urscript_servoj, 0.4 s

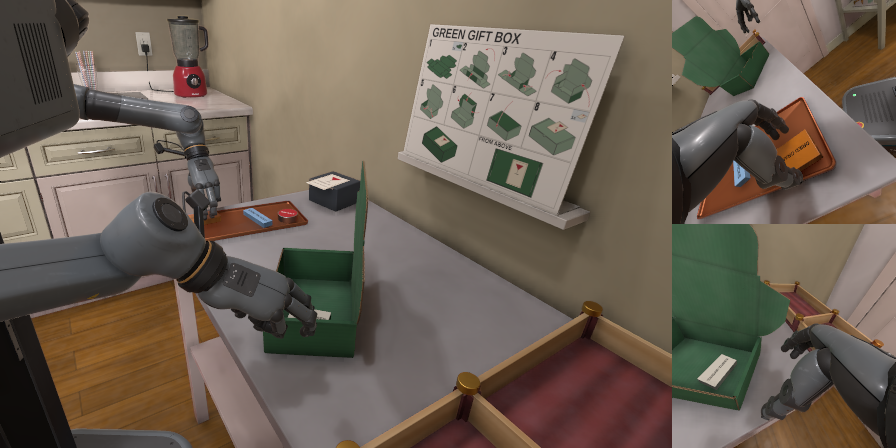R joints 30 70 -72 127 3 -49 114, 486 -121 137, 9 40 -91, 98 -21 0, 84, tips 17 -4 124, 28 97 124, 6 97 125, -13 40 67. L joints -48 37 24 117 86 -70 -80, 219 439 42, 0 0 -100, -56 83 -1, 60, tips 17 -8 124, 27 -85 125, 6 -85 125, -13 -40 67. Torso joints 759. Base. Camera 559 -601 529, 2 89 -45, 100 0 4
servoj([0.5181, 1.2136, -1.2607, 2.2114, 0.0543, -0.8638, 1.9974]) # right
rq_move(31) # right
set_thumb([0.017, -0.004, 0.124]) # right
set_index([0.028, 0.097, 0.124]) # right
set_middle([0.006, 0.097, 0.125]) # right
set_ring([-0.013, 0.040, 0.067]) # right
servoj([-0.8369, 0.6528, 0.4133, 2.0450, 1.5016, -1.2197, -1.3935]) # left
rq_move(94) # left
set_thumb([0.017, -0.008, 0.124]) # left
set_index([0.027, -0.085, 0.125]) # left
set_middle([0.006, -0.085, 0.125]) # left
set_ring([-0.013, -0.040, 0.067]) # left
set_torso([0.759])
set_base([0.000, 0.000, 0.0000])

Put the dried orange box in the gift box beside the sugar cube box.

servoj([0.5191, 1.2122, -1.2613, 2.2110, 0.0552, -0.8655, 1.9966]) # right
rq_move(32) # right
set_thumb([0.017, -0.004, 0.123]) # right
set_index([0.028, 0.096, 0.124]) # right
servoj([-0.8083, 0.6443, 0.3565, 2.0414, 1.4530, -1.1871, -1.3708]) # left
rq_move(93) # left
set_ring([-0.013, -0.040, 0.066]) # left
set_base([0.000, 0.000, 0.0001])
